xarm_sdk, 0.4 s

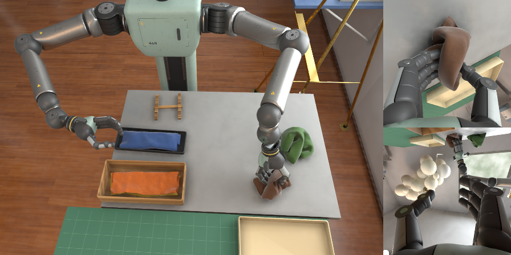R 584 -149 1000, 26 96 -9, -97 26 0, 45, tips 0 -32 145, 23 30 147, 0 30 147, -23 30 147. L 664 444 836, 32 22 -92, 42 84 35, 33, tips 0 30 146, 23 -20 147, 0 -21 147, -23 -21 147. Base. Camera 1098 184 1870, -54 -5 -84, -4 100 -4
right.set_servo_cartesian([584.3, -148.9, 1000.4, -177.7, 85.0, -102.7])
right.set_gripper_position(302)
right.move_thumb(0.0, -32.1, 145.1)
right.move_index(23.0, 30.5, 146.8)
right.move_middle(0.0, 30.5, 146.6)
right.move_ring(-23.0, 30.4, 146.5)
left.set_servo_cartesian([663.7, 443.5, 836.1, 159.3, 9.9, 149.6])
left.set_gripper_position(220)
left.move_thumb(0.0, 29.6, 145.5)
left.move_index(23.0, -20.2, 146.9)
left.move_middle(0.0, -20.7, 146.9)
left.move_ring(-23.0, -21.3, 146.7)
base.move(0.0, 0.0, 0.0)

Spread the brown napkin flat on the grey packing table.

right.set_servo_cartesian([584.4, -148.7, 1000.3, -177.7, 85.0, -102.8])
right.set_gripper_position(306)
right.move_thumb(0.0, -32.4, 145.2)
right.move_index(23.0, 30.7, 146.8)
right.move_middle(0.0, 30.3, 146.6)
left.set_servo_cartesian([663.7, 443.6, 836.1, 159.3, 9.9, 149.6])
left.set_gripper_position(101)
left.move_thumb(0.0, 20.3, 145.5)
left.move_index(23.0, -10.8, 146.9)
left.move_middle(0.0, -11.2, 146.9)
left.move_ring(-23.0, -13.4, 146.7)
